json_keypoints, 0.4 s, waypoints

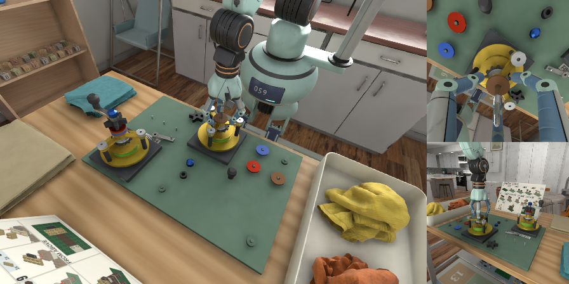R 373 -51 127, 0 2 -100, 7 -100 -2, 55, tips 0 -36 146, 31 17 146, -31 17 147. Base. Camera 821 136 553, -60 -27 -75, -49 87 8
{"arm": {"points": [373.0, -53.2, 247.0, 370.7, -13.9, 127.6, 375.9, -88.7, 126.4], "thumb": [0.0, -35.8, 146.3], "index": [30.6, 17.5, 146.2], "middle": [-30.8, 17.4, 146.5]}, "base": [0.0, 0.0, 0.000]}

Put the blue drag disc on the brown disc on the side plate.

{"arm": {"points": [370.7, -45.4, 272.7, 368.7, -5.9, 153.3, 373.6, -81.2, 152.2], "thumb": [0.0, -36.2, 146.4], "index": [30.7, 17.4, 146.1], "middle": [-30.8, 17.2, 146.6]}, "base": [0.0, 0.1, 0.000]}
